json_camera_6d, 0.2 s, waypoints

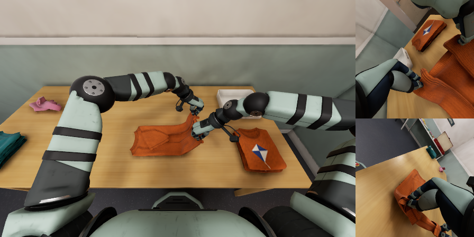R 93 89 533, 0 61 79, -100 1 -1, 0, tips 10 29 105, 16 41 105, 5 42 105, -11 39 102. L 94 -25 623, 0 61 79, -100 7 -6, 0, tips 11 -29 105, 15 -42 105, 3 -42 104, -11 -39 103. Base. Head 0 52. Camera 634, 0 -61 -79
{"right": {"position": [0.093, 0.089, 0.533], "rotation": [0.014, 0.792, -0.611, -1.000, 0.009, -0.011], "gripper": 0.000, "thumb": [0.010, 0.029, 0.105], "index": [0.016, 0.041, 0.105], "middle": [0.005, 0.042, 0.105], "ring": [-0.011, 0.039, 0.102]}, "left": {"position": [0.094, -0.025, 0.623], "rotation": [0.087, 0.786, -0.612, -0.996, 0.067, -0.055], "gripper": 0.000, "thumb": [0.011, -0.029, 0.105], "index": [0.015, -0.042, 0.105], "middle": [0.003, -0.042, 0.104], "ring": [-0.011, -0.039, 0.103]}, "base": [0.000, 0.000, 0.000], "head": [0.000, 0.908]}

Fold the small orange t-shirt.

{"right": {"position": [0.064, 0.081, 0.521], "rotation": [0.013, 0.792, -0.611, -1.000, 0.007, -0.012], "gripper": 0.000, "thumb": [0.015, 0.055, 0.094], "index": [0.016, 0.028, 0.099], "middle": [0.004, 0.035, 0.102], "ring": [-0.011, 0.038, 0.102]}, "left": {"position": [0.065, -0.034, 0.611], "rotation": [0.086, 0.785, -0.614, -0.996, 0.066, -0.055], "gripper": 0.000, "thumb": [0.015, -0.054, 0.094], "index": [0.016, -0.028, 0.099], "middle": [0.004, -0.037, 0.101], "ring": [-0.010, -0.039, 0.102]}, "base": [0.000, 0.000, 0.000], "head": [0.000, 0.908]}
